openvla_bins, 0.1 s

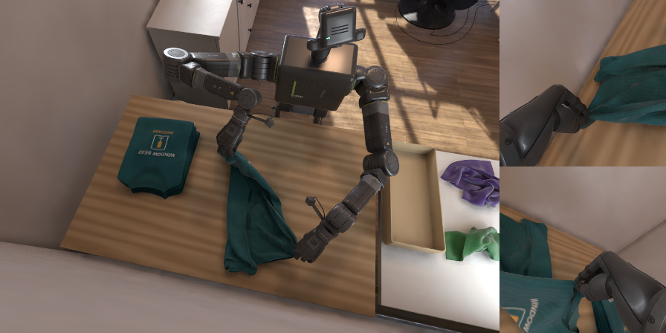R -69 -48 970, -9 53 85, -60 65 -47, 0, tips 15 40 125, 22 52 126, 2 47 125, -13 47 122, -28 49 110. L 180 297 925, -7 46 89, 74 -57 35, 0, tips 15 -40 125, 21 -54 126, 4 -54 126, -13 -47 121, -28 -49 109. Base. Camera 1070, -1 -40 -92

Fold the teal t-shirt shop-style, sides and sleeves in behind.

126 128 125 127 127 127 0 128 128 128 128 128 128 128 128 128 128 128 128 128 128 128 131 126 122 126 125 128 0 128 128 128 128 128 128 128 128 128 128 128 128 128 128 128 128 128 128
